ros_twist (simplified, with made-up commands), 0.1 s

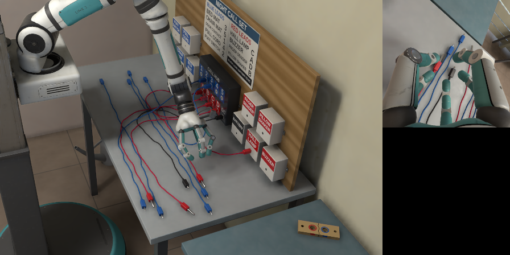R 496 -341 99, 2 -71 -71, -96 20 -22, 50, tips 0 -33 146, 31 -10 147, 19 27 147, -19 27 146, -32 -10 146. Base. Camera -97 -1507 1201, 35 72 -60, 92 -40 5

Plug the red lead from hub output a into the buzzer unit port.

twist: {linear: {x: 0.007, y: -0.054, z: -0.075}, angular: {x: 0.00, y: 0.00, z: 0.00}}
gripper: {position: 0.051}
thumb: {thumb_x: 0.000, thumb_y: 0.000, thumb_z: 0.000}
index: {index_x: 0.000, index_y: 0.000, index_z: 0.000}
middle: {middle_x: 0.000, middle_y: 0.000, middle_z: 0.000}
ring: {ring_x: 0.000, ring_y: 0.000, ring_z: 0.000}
little: {little_x: 0.000, little_y: 0.000, little_z: 0.000}
cmd_vel: {linear: {x: 0.000, y: 0.000}, angular: {z: 0.00}}
